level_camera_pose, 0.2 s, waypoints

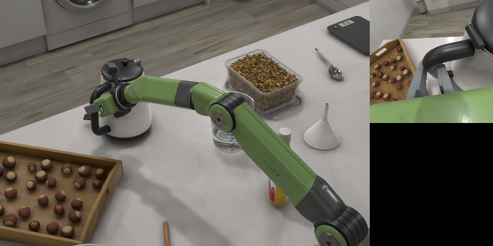R -262 1003 1313, -70 57 43, 58 9 81, 22. Camera 1141, 0 63 78, 100 1 0
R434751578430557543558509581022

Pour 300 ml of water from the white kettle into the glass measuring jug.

R435752578431557545559506581000
